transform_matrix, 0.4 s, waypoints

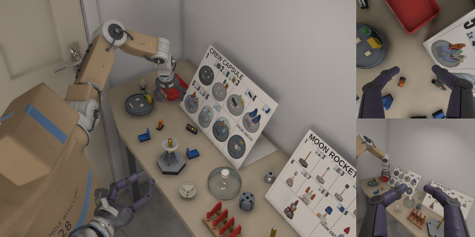R 299 30 482, 28 96 -7, 94 -26 20, 32, tips 0 -25 146, 0 24 147. L 175 738 97, 4 21 -98, 97 22 8, 65, tips 0 41 146, 0 -41 147. Base. Camera 562 -607 1362, -18 69 -70, 97 24 -2
right matrix: -0.176 0.943 0.282 0.299 0.124 -0.263 0.957 0.030 0.977 0.203 -0.071 0.482; gripper: 0.032; thumb: 0.000 -0.025 0.146; index: 0.000 0.024 0.147
left matrix: -0.229 0.973 0.036 0.175 0.952 0.216 0.215 0.738 0.201 0.084 -0.976 0.097; gripper: 0.065; thumb: 0.000 0.041 0.146; index: 0.000 -0.041 0.147
base: 0.000 0.000 0.000

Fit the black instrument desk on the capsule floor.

right matrix: -0.176 0.943 0.282 0.298 0.123 -0.263 0.957 0.030 0.977 0.203 -0.070 0.482
left matrix: 0.205 0.976 0.071 0.250 0.952 -0.216 0.218 0.684 0.228 0.023 -0.973 0.077; gripper: 0.066
